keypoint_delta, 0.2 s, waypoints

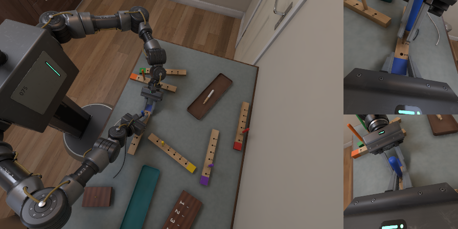R -110 814 302, 44 57 69, 84 0 -54, 11. L -98 852 344, -25 59 -77, -95 0 31, 34. Base. Camera 869, 3 93 35, 100 -4 0

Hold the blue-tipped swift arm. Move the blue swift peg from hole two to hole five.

R499484500511502494493502504 L499502500510502499492502505 B500500500
